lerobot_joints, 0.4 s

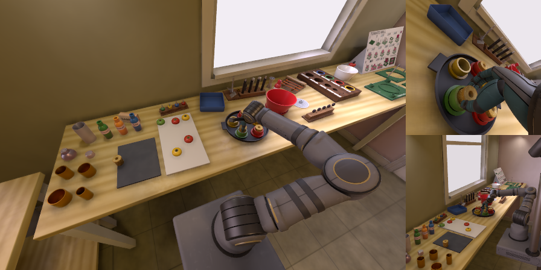R joints -75 -61 -88 117 -94 56 55, 434 -253 62, -2 -2 -100, 84 -55 -1, 30, tips 13 17 104, 20 59 105, 5 60 105. Torso joints 494. Base. Camera 12 130 614, 61 -24 -76, -36 -93 0
{"j1.pos": -75.3, "j2.pos": -60.8, "j3.pos": -87.6, "j4.pos": 117.1, "j5.pos": -93.6, "j6.pos": 55.9, "j7.pos": 55.3, "grip.pos": 37, "thumb_x.pos": 12.7, "thumb_y.pos": 17.1, "thumb_z.pos": 104.2, "index_x.pos": 20.5, "index_y.pos": 58.7, "index_z.pos": 105.0, "middle_x.pos": 5.4, "middle_y.pos": 60.0, "middle_z.pos": 105.3, "t1.pos": 494.5, "forward.pos": 0.0, "left.pos": 0.0, "turn_left.pos": 0.0}

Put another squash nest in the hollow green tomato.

{"j1.pos": -75.4, "j2.pos": -61.1, "j3.pos": -88.8, "j4.pos": 117.8, "j5.pos": -94.8, "j6.pos": 55.0, "j7.pos": 56.2, "grip.pos": 20, "thumb_x.pos": 12.7, "thumb_y.pos": 18.1, "thumb_z.pos": 104.3, "index_x.pos": 20.5, "index_y.pos": 58.8, "index_z.pos": 105.0, "middle_x.pos": 5.4, "middle_y.pos": 59.6, "middle_z.pos": 105.4, "t1.pos": 494.5, "forward.pos": 0.1, "left.pos": 0.0, "turn_left.pos": 0.0}
